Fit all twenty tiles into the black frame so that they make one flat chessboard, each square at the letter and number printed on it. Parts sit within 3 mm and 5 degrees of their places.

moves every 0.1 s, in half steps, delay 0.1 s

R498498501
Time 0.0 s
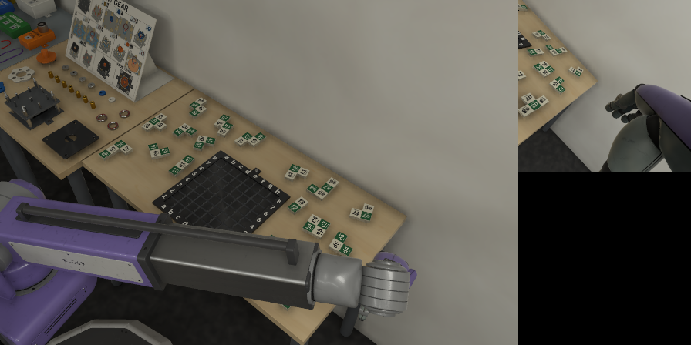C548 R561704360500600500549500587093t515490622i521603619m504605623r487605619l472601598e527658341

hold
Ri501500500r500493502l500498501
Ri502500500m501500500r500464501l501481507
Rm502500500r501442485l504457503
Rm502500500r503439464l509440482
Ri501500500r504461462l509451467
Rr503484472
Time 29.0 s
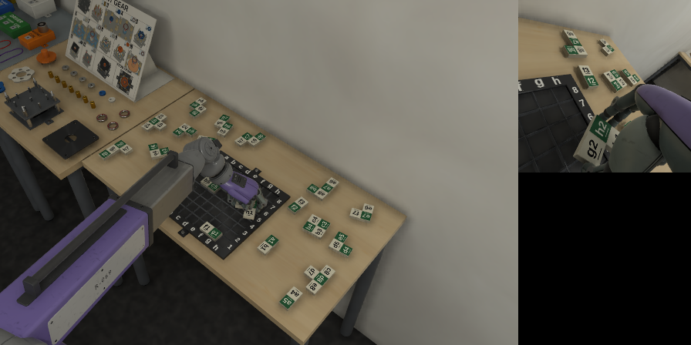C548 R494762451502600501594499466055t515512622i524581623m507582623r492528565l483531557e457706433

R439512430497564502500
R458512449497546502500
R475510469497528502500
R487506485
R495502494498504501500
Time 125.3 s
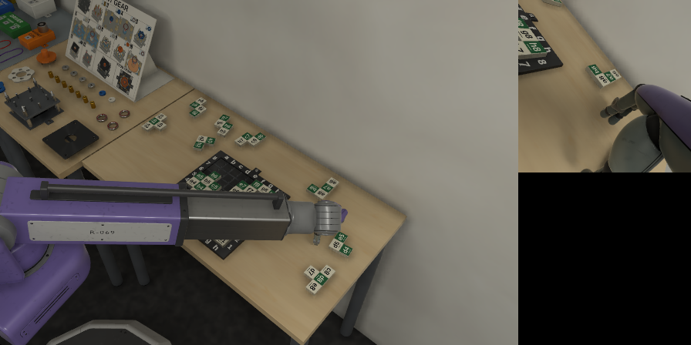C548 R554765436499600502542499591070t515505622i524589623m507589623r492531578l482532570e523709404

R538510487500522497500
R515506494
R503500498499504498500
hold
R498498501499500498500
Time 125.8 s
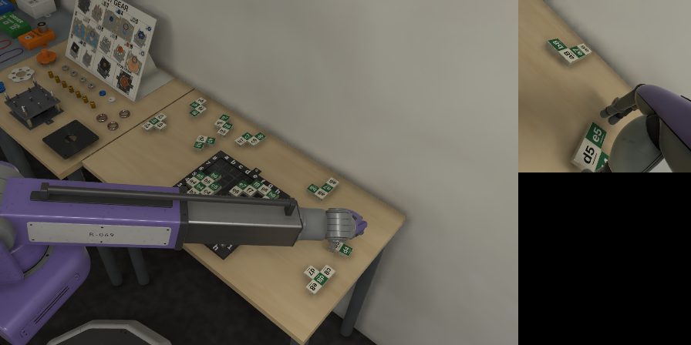C548 R562767433500600502555498584070t515505622i524589623m507589623r492531578l482532570e526711403

R498500501
R498508501
R497514502500500497500
R498518501
R498518501
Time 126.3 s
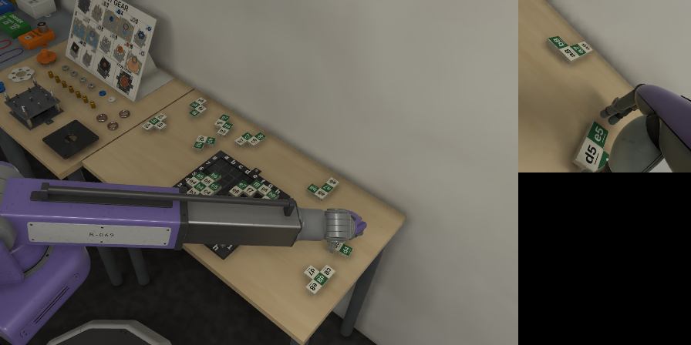C548 R562768433501600502555498584070t515505622i524589623m507589623r492531578l482532570e525712404

R500514500
R498506501
hold
R499500498
hold
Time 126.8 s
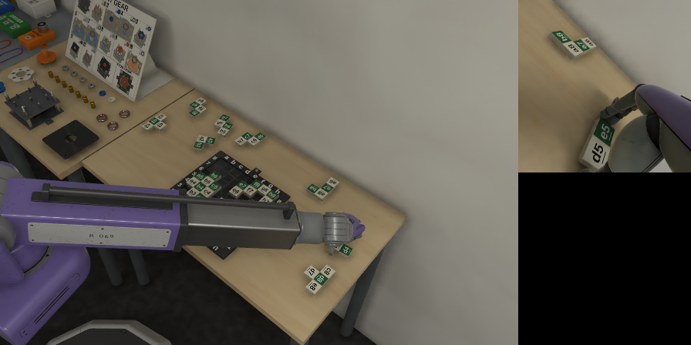C548 R562772434502600502555498584069t515505622i524589623m507589623r492531578l482532570e525715404

Rt500501500
Rt500502500m500499500
R498498501t500505499i500496500m500495499
hold
Rt500504500i500496500m500495500
Rt500502500i500495500m500495500
Rt500502500i500494500m500495500
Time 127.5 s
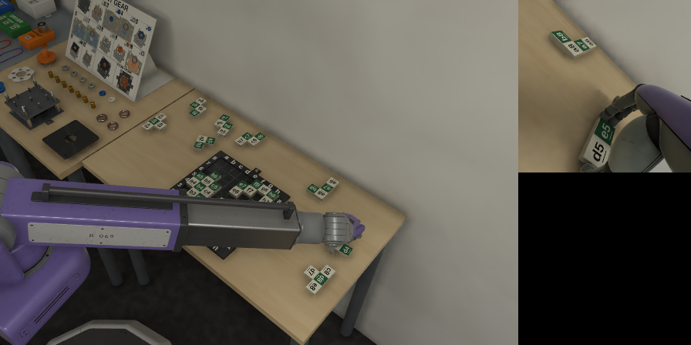C548 R562772434502600502555498584059t515510622i524585623m506584623r492531578l482532570e525715404

Rt500501500m499500500
Rt500501500i500499500m500499500
Rt500506500i500498500m500497500r500500498l501500499
Rt500511499i499496500m500494499r500499496l501499496
Rt500512499i499494500m500494499l502499496
R500492500t501513498i499492500m500492499r500499496l502499496
R500482500r500499496l502500496
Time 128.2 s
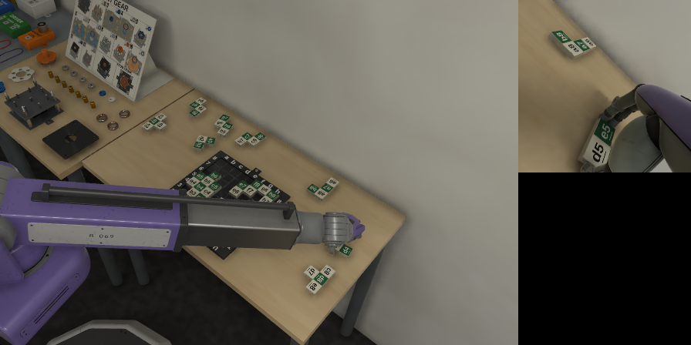C548 R562771434502600502555498584056t515511622i523582623m506582623r492530575l483531567e525715404

R499476498r500499496l501499496
R496472501r500499496l501499496
R488474504500506500500i500492500r500499496l500499496
R474478512500514500500r500499496
R451482524500530500500r500499496
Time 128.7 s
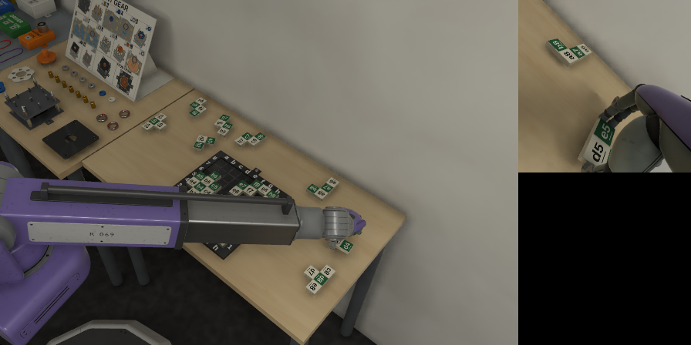C548 R561766434502600502556498583055t516512622i524582623m506582623r492529570l484530561e524710404

R427484536500544500500r500499496l500501499
R407484546500556500500
R396486551500562500500
R390490553500566500500r500500497l500501499
R389494554498566501500
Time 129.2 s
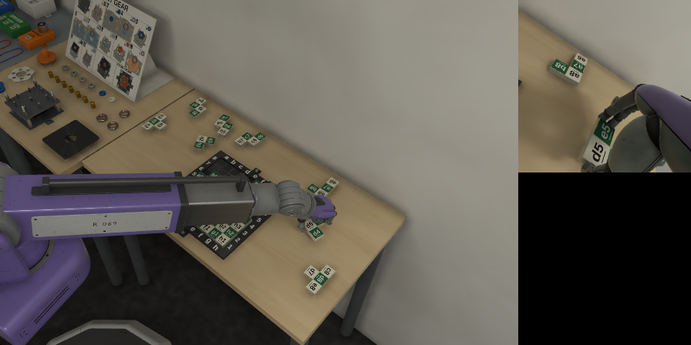C548 R542762443502600501585498553055t516512622i524582623m507582623r492528566l483531558e496706418

R391496555498566501500
R393498554498566501500
R395500552499566498500
R395502552499568498500
R395506552498568501500
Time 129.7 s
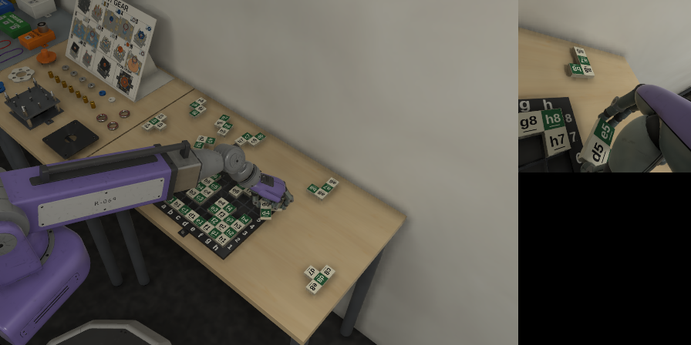C548 R513761458502600500600498495055t516512622i524582623m507582623r492528565l483531557e464705441

R393508551500566503500
R403510546500560503500
R420512539498550504500
R444512529498536504500
R466510518498522504500
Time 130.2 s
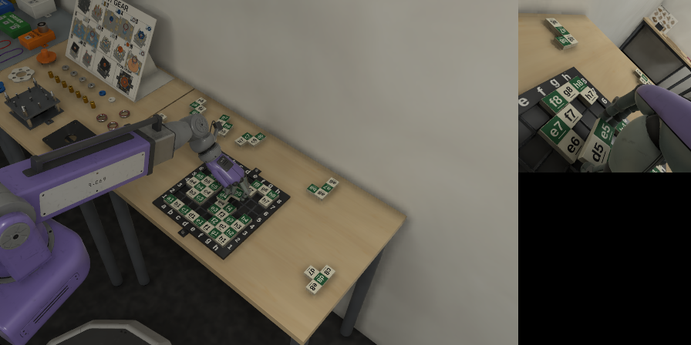C548 R488763470503600499582497443055t516512622i524582623m507582623r492528565l483531557e446707464

R485506506500510503500
hold
hold
R500498500500500503500
hold
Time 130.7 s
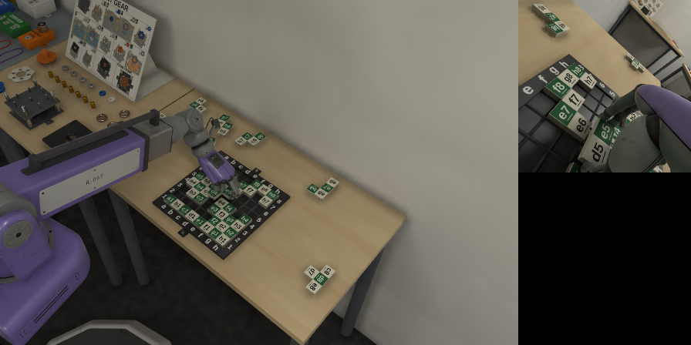C548 R483765472502600498576498435055t516512622i524582623m507582623r492528565l483531557e445708469

hold
R500504497500498500500
R501508494498496501500
R501510494
R500510497
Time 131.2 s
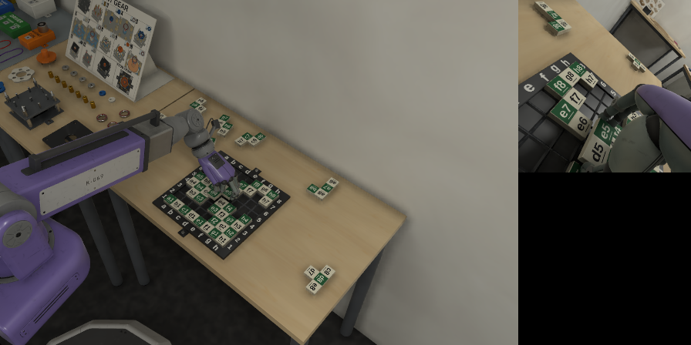C548 R483766472501600498577498436055t516512622i524582623m507582623r492528565l483531557e445709469

R500508500
hold
R499502498
hold
hold
hold
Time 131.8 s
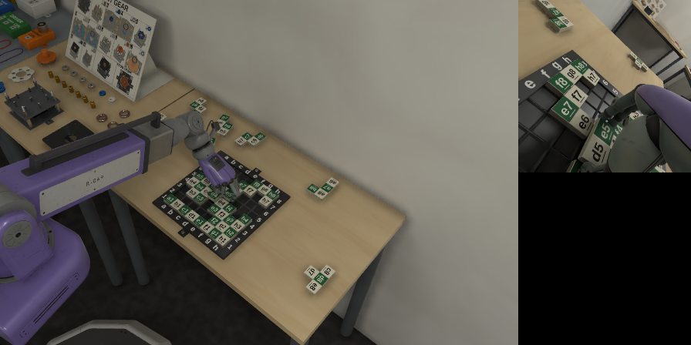C548 R483767472500600498577498436055t516512622i524582623m507582623r492528565l483531557e445710469

R500504500t500506499i500496500m500496499
R500506500t501500500i500499500m500499500r500500501
R499508498t500499500i500501500m500501500r500500499
Rr500500499
R500508500t500498500i500501500m500501500r500500499
R500508500t500497500
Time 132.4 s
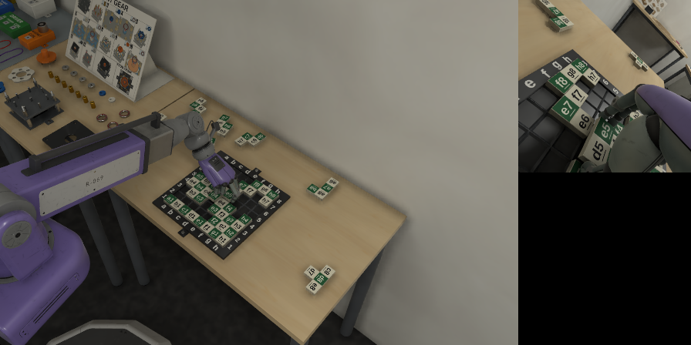C548 R483767472500600498577499436057t516512622i524584623m507584623r492528565l483531557e445710469

R500504500t500493500i500504500m500504500r500500501
R500500500t500491501i500506500m500506500r500500503l499501504
R500492500t499491501m500505500r499502507l500500506
R498488501t499493501i499501500m500502500r499502507l500500510
R497486510t499499500l500500506
